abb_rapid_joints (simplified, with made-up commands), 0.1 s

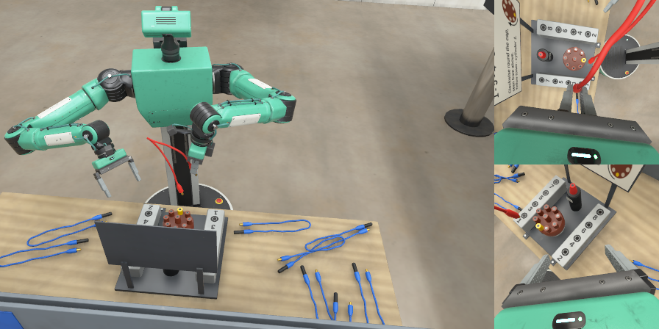R joints 63 58 -52 128 71 -80 28, 543 -206 228, 47 33 -82, 58 -82 0, 110. L joints 103 21 -78 76 107 -101 -47, 636 46 367, -8 -19 -98, -95 30 2, 15. Torso joints 656. Base. Camera 1588 13 1219, -73 16 -66, 18 98 4
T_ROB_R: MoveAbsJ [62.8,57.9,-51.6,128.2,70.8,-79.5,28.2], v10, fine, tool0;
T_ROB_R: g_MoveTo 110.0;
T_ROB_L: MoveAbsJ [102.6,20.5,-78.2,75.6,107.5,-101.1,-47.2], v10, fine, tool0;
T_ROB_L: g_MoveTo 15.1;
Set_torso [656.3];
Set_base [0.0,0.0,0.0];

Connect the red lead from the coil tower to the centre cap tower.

T_ROB_R: MoveAbsJ [60.5,57.2,-51.6,129.3,68.1,-75.0,27.0], v100, fine, tool0;
T_ROB_R: g_MoveTo 70.0;
T_ROB_L: g_MoveTo 0.0;
Set_base [0.0,-0.1,0.0];
